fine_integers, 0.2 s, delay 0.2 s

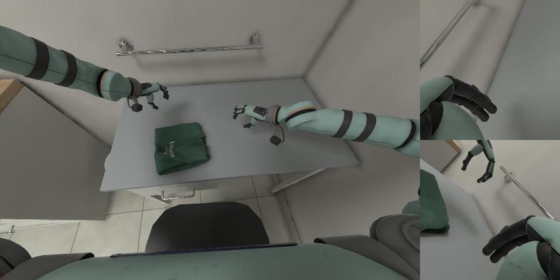R 467 -145 303, 24 29 -93, 60 71 38, 40, tips 13 13 105, 17 66 105, 4 66 105. L 562 164 324, 13 -10 -99, -78 61 -17, 45, tips 12 -10 104, 18 -68 105, 3 -68 105. Base. Head -3 52. Camera 138 -8 731, 50 -3 -86, -5 -100 0
46715,-14543,30305,10159,27831,5478,4000,1266,1320,10475,1733,6550,10536,360,6610,10542,56214,16422,32416,-13400,27475,-2330,4529,1247,-1019,10441,1771,-6797,10534,336,-6819,10513,0,0,0,-521,9002

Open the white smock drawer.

46800,-14467,30257,10165,27841,5459,3959,1263,1316,10475,1731,6568,10537,360,6600,10464,56298,16485,32327,-13406,27488,-2333,4574,1256,-1022,10429,1749,-6817,10541,390,-6853,10514,-4035,8064,-1263,-522,9002
